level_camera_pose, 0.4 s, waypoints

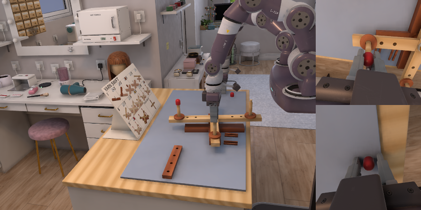R 358 682 1722, 1 100 0, 26 0 96, 37. L 188 547 1086, 1 100 0, 28 0 96, 22. Base. Camera 703, -3 40 92, 100 8 0
R590670680501600500526500596037 L547637521501600500528500596022 B500500500

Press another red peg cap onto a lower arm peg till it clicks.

L547634522501600499528500596000
